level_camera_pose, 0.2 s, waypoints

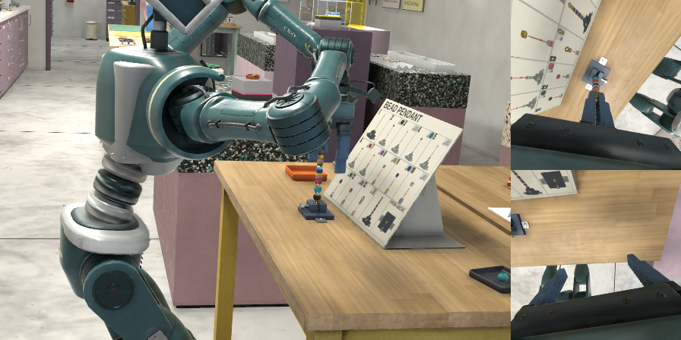R 161 329 1504, 0 100 -1, 36 -1 -93, 110. L 180 366 1808, 0 100 0, -90 0 -43, 4. Base. Camera 1383, 1 23 97, 100 -6 0
R540582626500600499536499407110 L545592702500600500410500457004 B500500500

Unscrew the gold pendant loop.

R540582626500600500536500407110 L545592702500600500409500457022 B499500500
